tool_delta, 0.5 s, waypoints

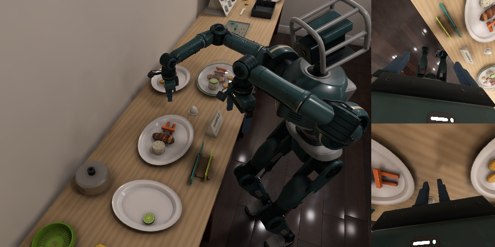R -78 961 1194, 0 100 0, -18 0 98, 22. L 180 722 783, 0 100 0, -33 0 94, 110. Base. Camera 1039, 0 69 72, 100 0 0

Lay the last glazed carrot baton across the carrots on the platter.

R463680500500499430500 L500500500
